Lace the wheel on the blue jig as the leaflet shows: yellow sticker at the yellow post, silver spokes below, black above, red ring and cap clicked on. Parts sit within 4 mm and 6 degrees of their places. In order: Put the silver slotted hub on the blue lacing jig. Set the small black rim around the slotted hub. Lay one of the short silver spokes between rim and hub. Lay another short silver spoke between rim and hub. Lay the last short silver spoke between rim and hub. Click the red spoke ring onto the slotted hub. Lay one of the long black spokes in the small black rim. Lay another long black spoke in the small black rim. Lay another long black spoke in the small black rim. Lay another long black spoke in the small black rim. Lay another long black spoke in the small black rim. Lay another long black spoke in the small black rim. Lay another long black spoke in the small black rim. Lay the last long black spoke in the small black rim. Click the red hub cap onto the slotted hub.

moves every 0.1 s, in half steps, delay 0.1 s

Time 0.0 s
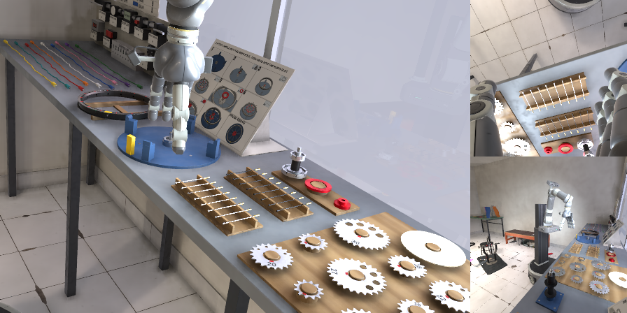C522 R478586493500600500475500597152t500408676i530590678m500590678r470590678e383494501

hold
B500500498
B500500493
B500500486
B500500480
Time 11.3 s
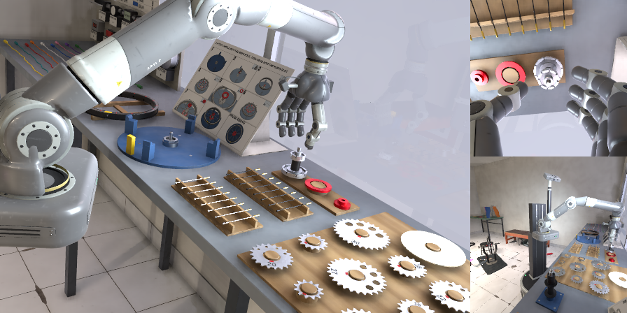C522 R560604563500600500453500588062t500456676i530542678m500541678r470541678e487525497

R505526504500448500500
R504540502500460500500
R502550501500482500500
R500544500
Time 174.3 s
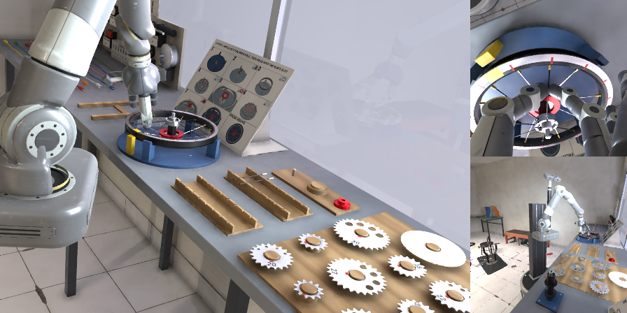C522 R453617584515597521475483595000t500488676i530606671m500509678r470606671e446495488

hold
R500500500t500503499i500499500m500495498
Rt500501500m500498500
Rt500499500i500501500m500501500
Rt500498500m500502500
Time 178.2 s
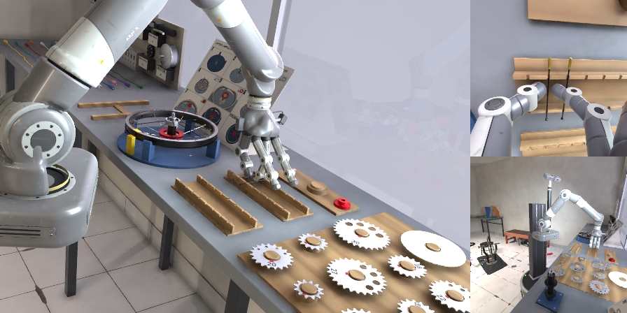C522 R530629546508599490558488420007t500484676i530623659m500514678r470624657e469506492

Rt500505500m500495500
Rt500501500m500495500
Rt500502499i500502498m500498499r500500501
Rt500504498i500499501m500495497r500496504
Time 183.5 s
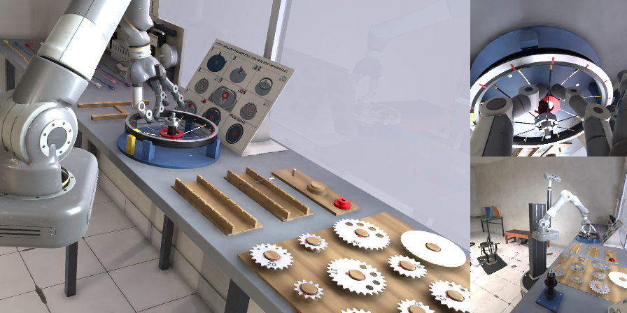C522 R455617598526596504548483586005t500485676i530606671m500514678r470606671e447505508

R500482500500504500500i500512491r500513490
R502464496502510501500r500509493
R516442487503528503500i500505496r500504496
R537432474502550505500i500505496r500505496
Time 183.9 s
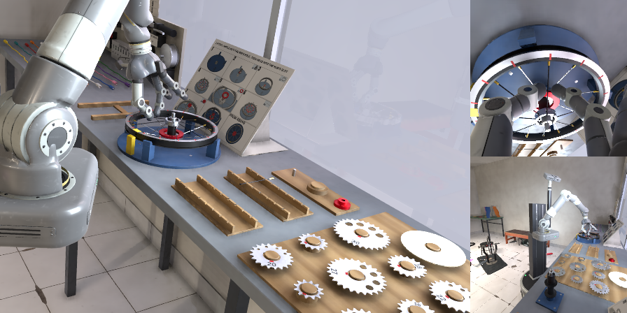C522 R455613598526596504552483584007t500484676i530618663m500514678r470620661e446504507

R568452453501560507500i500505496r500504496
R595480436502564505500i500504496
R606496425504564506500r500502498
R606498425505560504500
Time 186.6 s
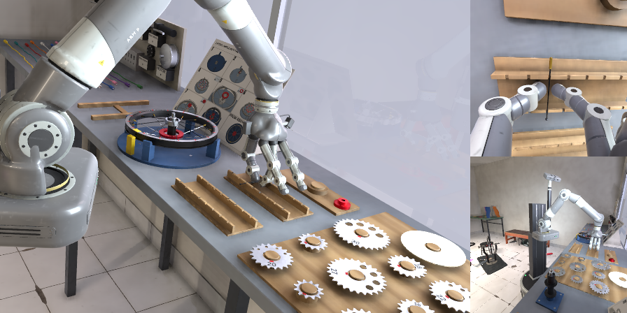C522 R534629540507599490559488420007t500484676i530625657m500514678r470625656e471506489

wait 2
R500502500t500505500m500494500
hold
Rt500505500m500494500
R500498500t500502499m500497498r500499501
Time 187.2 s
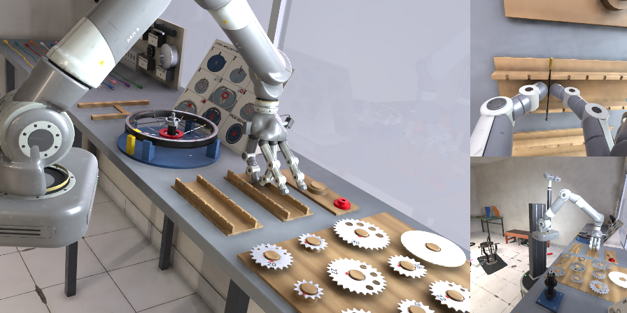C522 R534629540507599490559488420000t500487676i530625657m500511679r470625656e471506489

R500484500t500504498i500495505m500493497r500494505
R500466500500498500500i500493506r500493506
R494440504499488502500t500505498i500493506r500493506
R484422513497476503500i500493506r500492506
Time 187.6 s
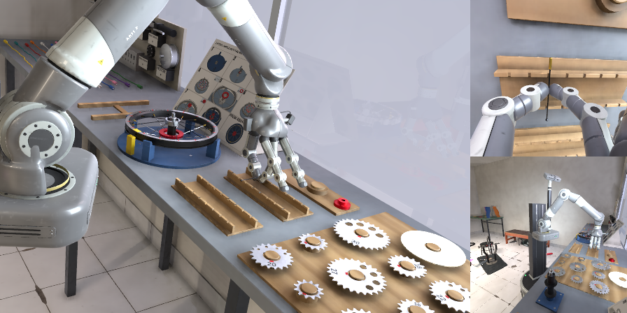C522 R534626540507599490560488421000t500488676i530621660m500510678r470621660e469505488

R459426541494466504500i500492506r500492506
R430444568491458505500i500494504m500493497r500493505
R417460582490458504500i500498502r500494504
R414466585490460504500i500497502
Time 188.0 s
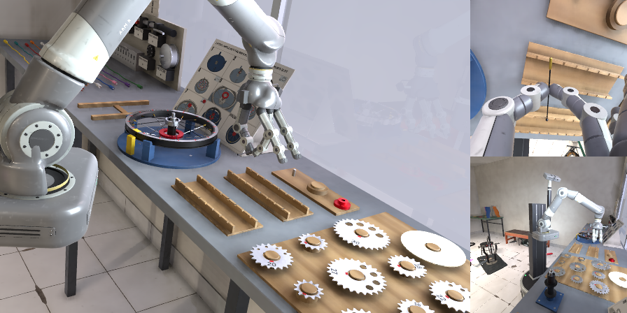C522 R525611549508599488577487438000t500489676i530612667m500510678r470612667e463501488

R413470583490460504500
R413476583492460503500i500498501r500497502
R416484580493462501500i500499501
R418490576493464501500i500498501
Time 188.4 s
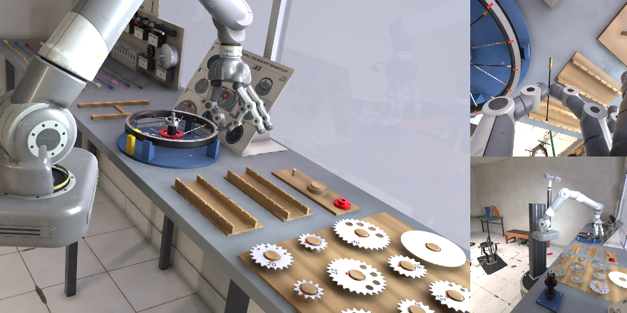C522 R506604567510598484593485466000t500489676i530609669m500510678r470608670e458502496

R420496575491464501500
R421500573491466501500i500500499
R419502572494466499500i500499500e486526548
R422504571494466499500i500498501
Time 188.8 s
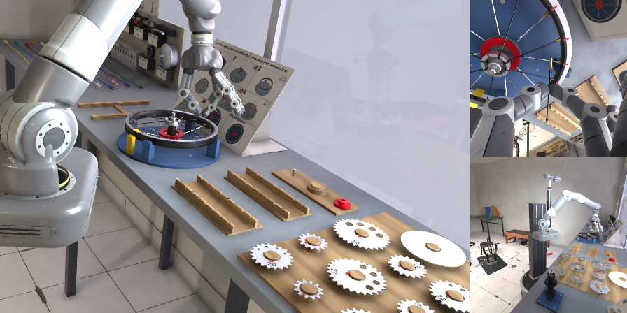C522 R489602584514597481599484494000t500489676i530607670m500510678r470606671e454506506

R422504571494466499500
R425506570490468498500
R444522555476476494500
R467542538465486491500
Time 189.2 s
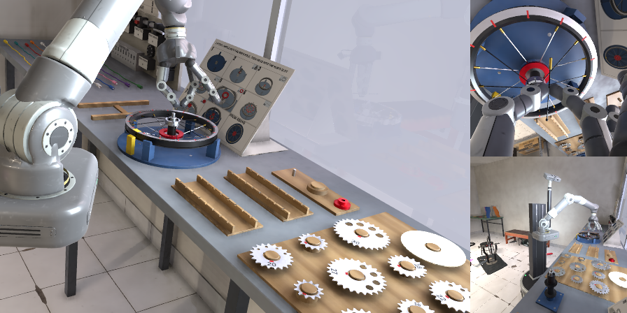C522 R472603600520596479597484520000t500489676i530606671m500510678r470606671e449514519

R483548525473492493500e458578580
R492540514486498496500e470548544
R499518502496500498500
hold
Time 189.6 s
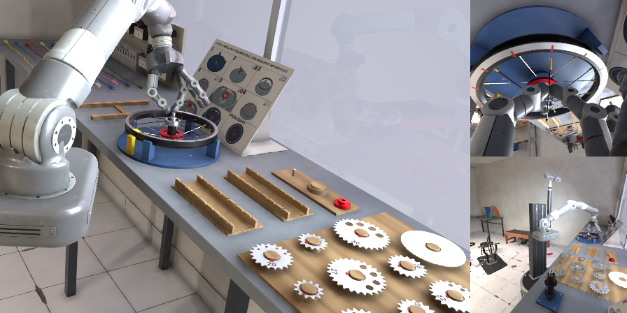C522 R466612606526589463594485530000t500489676i530606671m500510678r470606671e441530535

hold
R501500498
hold
hold
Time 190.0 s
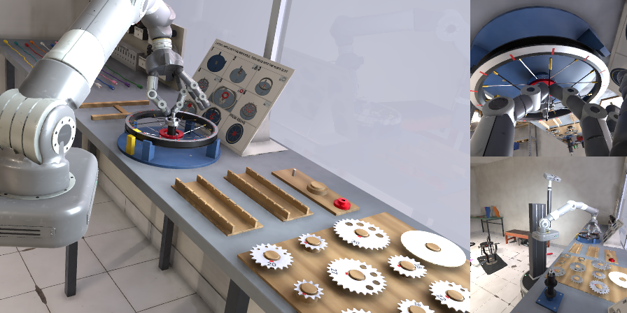C522 R467613606527589463594484530000t500489676i530606671m500510678r470606671e441530535

R499506502504500502500
R498510504506500501500
R500510504510500502500
R498508506514500504500
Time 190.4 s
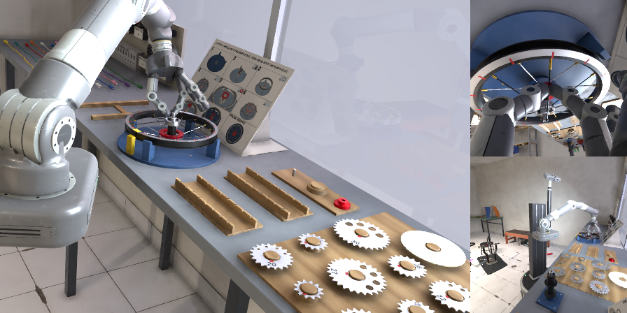C522 R466614607526590465594484530000t500489676i530606671m500510678r470606671e441529535

R501506503516500504500
R499506502517500505500
R500506500518500503500
R499504497516500503500
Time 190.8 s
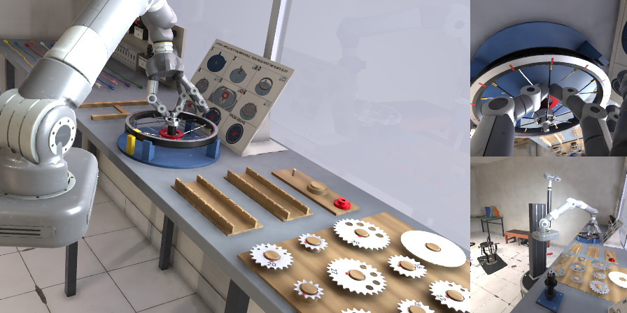C522 R466616608523594476595484528000t500489676i530606671m500510678r470606671e444524530

R500502496514500504500
R499502497509500504500
hold
R500500500502500501500
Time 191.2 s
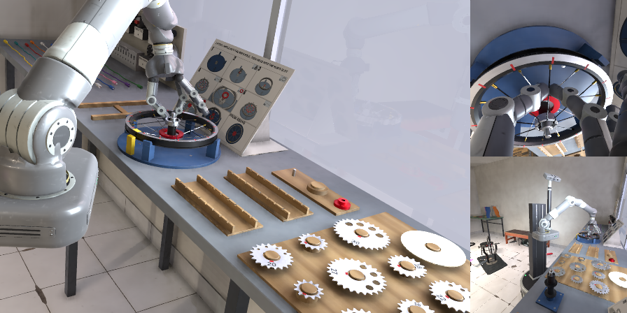C522 R466617607522596484595483526000t500489676i530606671m500510678r470606671e447519525

hold
hold
Rt500503499m500495498
Rt500501500m500498500
Rt500499500m500501500
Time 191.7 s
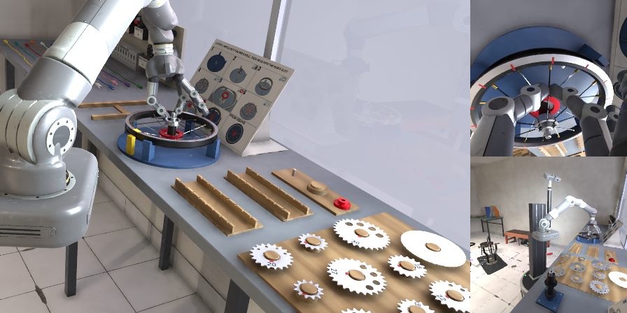C522 R466617607521596485595483526000t500489676i530606671m500510678r470606671e447519524

Rt500498500m500502500
Rt500496500m500503500
hold
Rt500498500i500503498m500502500r500503498
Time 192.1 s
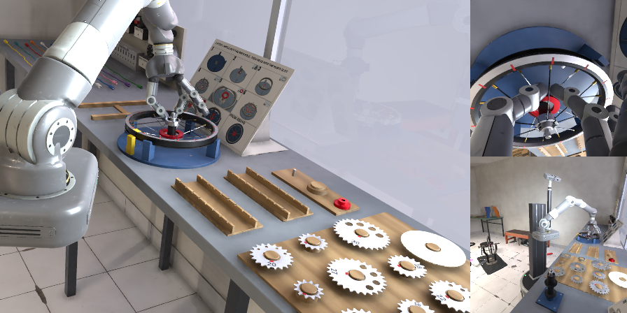C522 R466617607521596485595483526003t500486676i530606671m500512679r470606671e447519524

Ri500511493r500511493
R500496500i500514490r500514490
R500486500502498501500i500513490r500512491
R501472498503492503500i500509493
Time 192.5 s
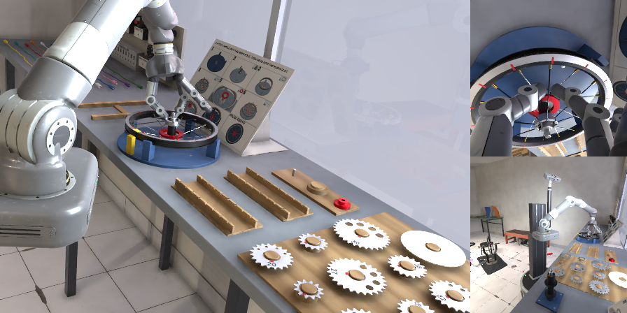C522 R466616607521597485595483526006t500485676i530617663m500514679r470617663e447519524

R502456496506472511500r500505496
R503446493509452519500i500503498r500505496
R509450478509442525500i500501499
R512460466508440527500
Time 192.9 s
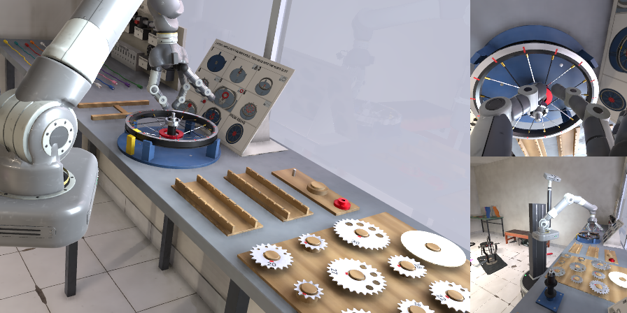C522 R466607606514599495586491550006t500485676i530624657m500514679r470623659e449513517

R511476468506452522500r500502498
R507486473502468516500i500503497
R504496486499484508500r500503497
hold
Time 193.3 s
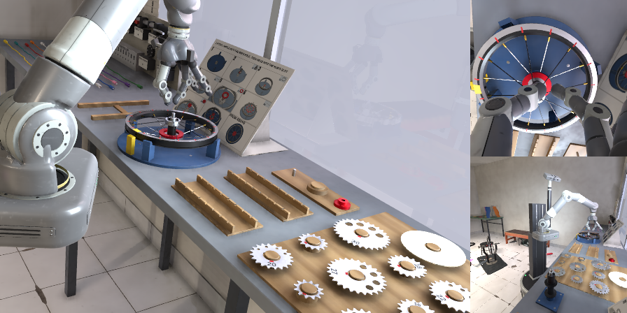C522 R468602600501600500566499575006t500485676i530622660m500514679r470622659e456507505

R498500499
hold
hold
hold
Rt500496502m500504501
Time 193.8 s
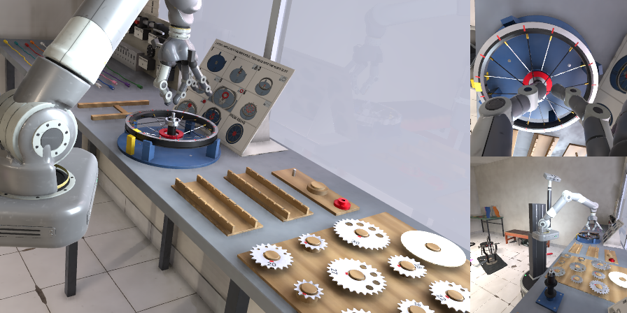C522 R468602600500600500566500575006t500485676i530622659m500514679r470622659e456507505

Rt500479506m500522505
Rt500455507m500549506
Rt500437501m500563500
Rt500443495m500552494
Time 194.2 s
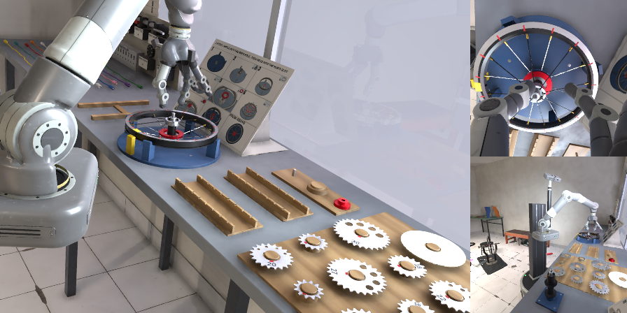C522 R468602600500600500566500575066t500457683i530622659m500547686r470622659e456507505

Rm500532493
hold
Rt500489496m500506498
Rt500493497
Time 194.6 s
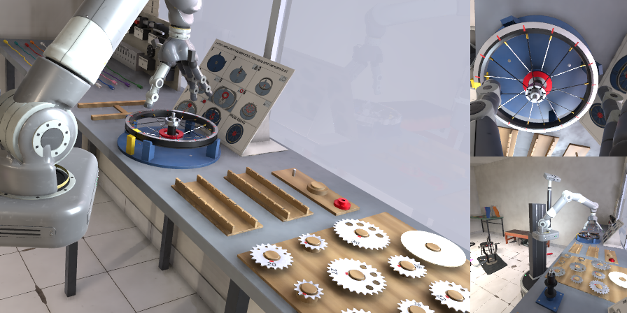C522 R468602600500600500566500575152t500412678i530622659m500589679r470622659e456507505

R511500494t500505499i500503498m500493500r500502498
R527500483t500511500m500488500
R553500468t500511500m500489500
R579500453500498500500t500509499m500490499r500503497
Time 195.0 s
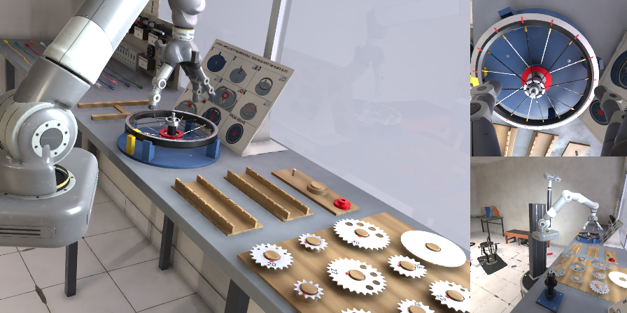C522 R472602597500600500566500575140t500417677i530624658m500580679r470621660e457507504

R596502443500496500500t500507499m500490499
R605502436t500507499m500489499e536496457
R608500435500498500500t500506500m500488500e537498459
R608502435500496500500t500507500m500487500e531500463
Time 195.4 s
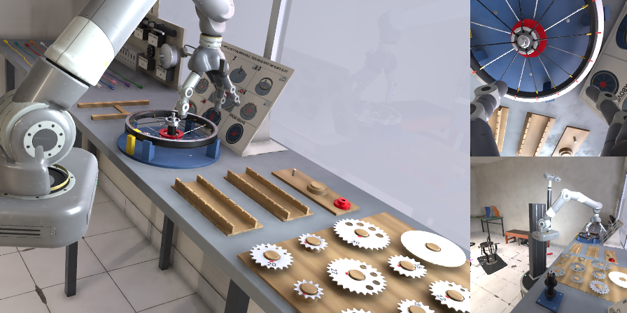C522 R494602585500600500565500576118t500426676i530624657m500567678r470621660e463505496

R605502436500496500500t500508500m500487501
R605502436t500509500m500488500
R608504435500498500500t500509500m500488498
R608510435500496500500t500509500m500488493
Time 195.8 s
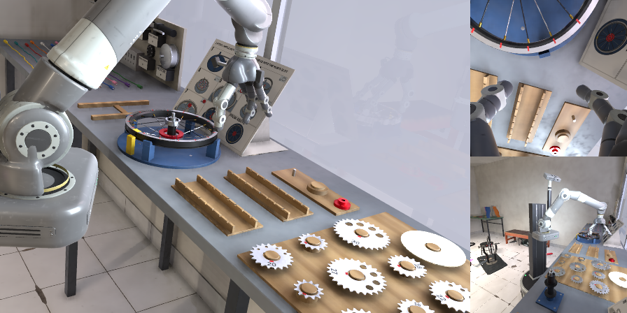C522 R517603570500600500563500578094t500434676i530625657m500552678r470621661e470505488

R603516435t500509499m500488487
R605522436498498499500t500510500m500489485
R605526436498496499500t500510500m500496493
R603528437t500510498m500498494
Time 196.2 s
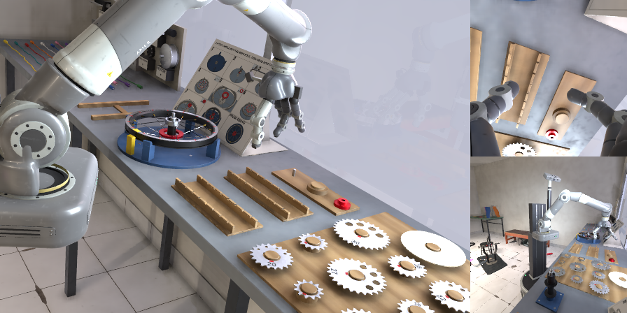C522 R541607556499600500560500580068t500444676i530625657m500535663r470621661e479510483

R603530437501498498500t500512491m500499497
R603530437501496498500t500512487
R603532437t500511485
R599532442500498500500t500508496i500498502m500495498r500503497
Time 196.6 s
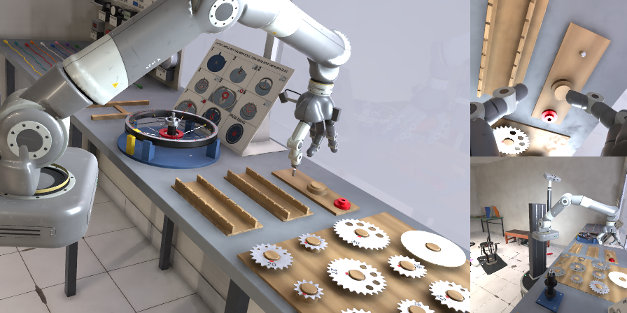C522 R564614542499600500558500581052t500459667i530625657m500534660r470621661e489519480

R591532445t500498502i500501500m500501500r500504496
R582536450499498497500t500499499m500501501r500504496
R567534459t500501498i500499500m500498500r500504496
R547528470501498498500t500505498i500495504m500491497r500501499
